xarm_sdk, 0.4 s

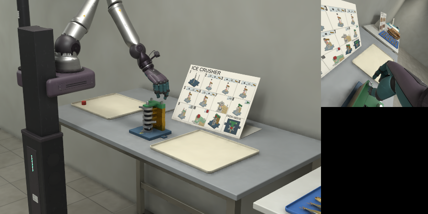R 374 -283 183, 10 0 -99, 10 -99 1, 13, tips 15 27 125, 15 67 125, 6 43 74, -10 40 66, -21 39 60. Base. Camera -1142 -1862 813, 66 69 -30, 72 -69 0
arm.set_servo_cartesian([373.5, -283.3, 183.2, 179.6, -5.8, 5.9])
arm.set_gripper_position(115)
arm.move_thumb(15.2, 27.1, 124.7)
arm.move_index(15.2, 66.8, 125.3)
arm.move_middle(6.4, 43.3, 74.3)
arm.move_ring(-9.8, 40.0, 66.1)
arm.move_little(-21.4, 38.8, 59.8)
base.move(0.0, 0.0, 0.0)

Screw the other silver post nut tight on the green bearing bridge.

arm.set_servo_cartesian([372.6, -285.3, 165.1, 180.1, 0.0, 13.1])
arm.set_gripper_position(112)
arm.move_thumb(15.3, 26.9, 124.8)
arm.move_index(15.6, 66.4, 125.7)
arm.move_middle(6.4, 43.4, 74.5)
arm.move_ring(-9.9, 40.0, 66.1)
arm.move_little(-21.2, 38.7, 59.8)
base.move(0.0, -0.1, 0.0)
